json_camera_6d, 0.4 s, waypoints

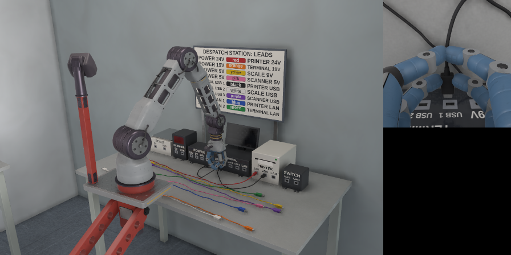R 129 201 1953, 4 95 31, -79 -16 60, 0, tips 19 -6 144, 18 4 142, -18 13 145, -18 -14 145. Base. Camera 1661, -4 -95 -31
{"arm": {"position": [0.129, 0.201, 1.953], "rotation": [-0.616, 0.267, -0.742, -0.787, -0.162, 0.595], "gripper": 0.000, "thumb": [0.019, -0.006, 0.144], "index": [0.018, 0.004, 0.142], "middle": [-0.018, 0.013, 0.145], "ring": [-0.018, -0.014, 0.145]}, "base": [0.000, 0.000, 0.000]}

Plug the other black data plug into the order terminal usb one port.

{"arm": {"position": [0.132, 0.207, 1.960], "rotation": [-0.613, 0.271, -0.743, -0.789, -0.156, 0.594], "gripper": 0.000, "thumb": [0.019, 0.010, 0.136], "index": [0.018, -0.017, 0.130], "middle": [-0.018, -0.018, 0.129], "ring": [-0.018, 0.017, 0.129]}, "base": [0.000, 0.000, 0.000]}
